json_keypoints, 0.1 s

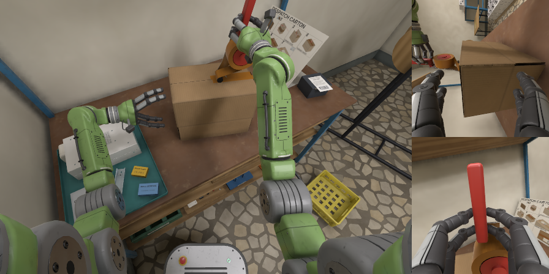R 743 -119 454, 99 17 -1, 16 -96 -24, 16, tips 18 -16 147, 18 16 146, -18 18 146, -18 -14 145. L 607 172 209, 36 -91 -21, -8 19 -98, 126, tips 18 74 147, 18 -74 146, -18 -75 147, -18 74 147. Base. Head 0 55. Camera 105 1 743, 57 0 -82, 0 -100 0
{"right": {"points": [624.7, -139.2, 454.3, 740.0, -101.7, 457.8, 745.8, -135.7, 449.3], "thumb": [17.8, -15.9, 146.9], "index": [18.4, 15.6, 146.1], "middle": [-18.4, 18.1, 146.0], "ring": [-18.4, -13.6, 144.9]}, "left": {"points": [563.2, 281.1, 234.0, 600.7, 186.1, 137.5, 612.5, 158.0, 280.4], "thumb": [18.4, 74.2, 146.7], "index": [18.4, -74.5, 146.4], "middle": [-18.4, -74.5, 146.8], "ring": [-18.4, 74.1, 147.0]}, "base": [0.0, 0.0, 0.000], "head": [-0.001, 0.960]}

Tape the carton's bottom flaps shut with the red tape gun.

{"right": {"points": [625.3, -139.6, 453.3, 741.8, -108.9, 454.6, 745.3, -129.1, 449.8], "thumb": [17.4, 9.1, 134.8], "index": [22.4, -15.3, 130.1], "middle": [-14.4, -16.0, 127.0], "ring": [-14.4, 16.4, 127.8]}, "left": {"points": [582.3, 246.5, 216.8, 619.9, 151.4, 120.5, 631.7, 123.5, 263.4], "thumb": [18.4, 74.2, 146.8], "index": [18.4, -74.4, 146.6], "middle": [-18.4, -74.4, 147.0], "ring": [-18.4, 74.0, 147.2]}}
